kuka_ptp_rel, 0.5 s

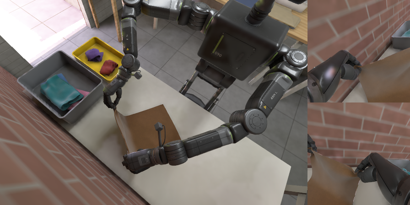R joints 98 66 -116 108 17 -36 120, 570 -300 216, 45 37 -81, 86 -41 30, 0, tips 9 47 121, 18 51 124, 3 57 126, -12 46 120, -28 51 109. L joints 80 0 -77 35 89 -33 2, 698 -94 216, 11 -40 -91, -84 45 -29, 0, tips 14 -49 120, 18 -59 126, 3 -52 123, -12 -49 122, -27 -52 109. Torso joints 349. Base. Camera 714 -11 892, -38 -20 -90, -60 80 7

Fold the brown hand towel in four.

R: PTP_REL {A1 0.30, A2 0.45, A3 -1.45, A4 6.60, A5 -3.79, A6 -5.66, A7 4.18}
L: PTP_REL {A1 0.53, A2 10.16, A3 -6.76, A4 17.31, A5 -5.76, A6 2.57, A7 14.28}
SET_torso({t1 1.6})
